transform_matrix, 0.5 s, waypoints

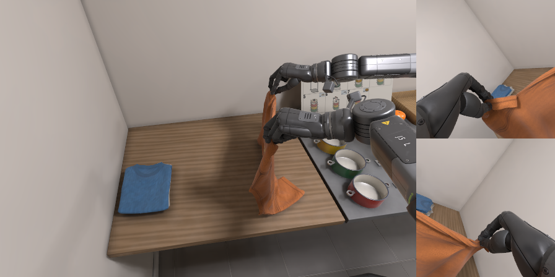R 768 -177 292, 51 10 -85, 84 16 52, 0, tips 13 40 125, 23 45 124, 6 52 126, -10 43 56, -22 42 51. L 657 86 330, 47 11 -88, -85 -20 -48, 0, tips 14 -36 125, 25 -47 125, 7 -50 126, -10 -43 56, -22 -41 51. Base. Camera 511 531 764, 45 -56 -69, -81 -59 -4
right matrix: -0.190 0.837 0.513 0.768 0.982 0.163 0.097 -0.177 -0.002 0.522 -0.853 0.292; gripper: 0.000; thumb: 0.013 0.040 0.125; index: 0.023 0.045 0.124; middle: 0.006 0.052 0.126; ring: -0.010 0.043 0.056; little: -0.022 0.042 0.051
left matrix: 0.226 -0.854 0.469 0.657 -0.974 -0.198 0.108 0.086 0.001 -0.481 -0.877 0.330; gripper: 0.000; thumb: 0.014 -0.036 0.125; index: 0.025 -0.047 0.125; middle: 0.007 -0.050 0.126; ring: -0.010 -0.043 0.056; little: -0.022 -0.041 0.051
base: 0.000 0.000 0.000

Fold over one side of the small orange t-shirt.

right matrix: -0.195 0.837 0.511 0.782 0.981 0.167 0.102 -0.170 0.000 0.521 -0.854 0.276; thumb: 0.022 0.086 0.097; index: 0.017 0.028 0.114; middle: 0.004 0.030 0.111; ring: -0.010 0.043 0.055; little: -0.021 0.041 0.052
left matrix: 0.227 -0.858 0.460 0.671 -0.974 -0.199 0.109 0.091 -0.002 -0.473 -0.881 0.314; thumb: 0.017 -0.059 0.116; index: 0.021 -0.038 0.121; middle: 0.005 -0.037 0.119; little: -0.022 -0.042 0.051
